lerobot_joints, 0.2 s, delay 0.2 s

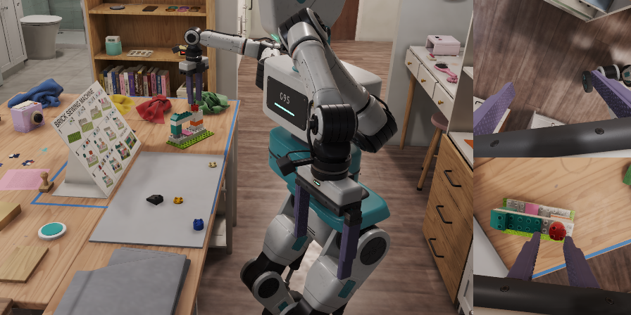R joints 96 123 -85 88 86 -99 28, 128 -703 161, 1 -1 -100, -89 -45 0, 39. L joints 143 -10 117 102 39 71 110, 355 471 286, 0 0 -100, 0 -100 0, 128. Torso joints 301. Base. Camera 838 1064 861, -41 -79 -45, -89 45 1
{"right_j1.pos": 95.7, "right_j2.pos": 123.4, "right_j3.pos": -85.3, "right_j4.pos": 88.2, "right_j5.pos": 86.2, "right_j6.pos": -98.6, "right_j7.pos": 27.7, "right_grip.pos": 30, "left_j1.pos": 142.8, "left_j2.pos": -10.4, "left_j3.pos": 117.4, "left_j4.pos": 102.5, "left_j5.pos": 39.4, "left_j6.pos": 71.4, "left_j7.pos": 109.9, "left_grip.pos": 100, "t1.pos": 301.3, "forward.pos": 0.0, "left.pos": 0.0, "turn_left.pos": 0.0}

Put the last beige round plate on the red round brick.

{"right_j1.pos": 92.6, "right_j2.pos": 127.7, "right_j3.pos": -82.0, "right_j4.pos": 107.1, "right_j5.pos": 91.2, "right_j6.pos": -99.8, "right_j7.pos": 30.5, "right_grip.pos": 30, "left_j1.pos": 142.7, "left_j2.pos": -10.3, "left_j3.pos": 117.5, "left_j4.pos": 102.6, "left_j5.pos": 39.5, "left_j6.pos": 71.3, "left_j7.pos": 109.8, "left_grip.pos": 100, "t1.pos": 302.8, "forward.pos": 0.0, "left.pos": 0.0, "turn_left.pos": 0.0}
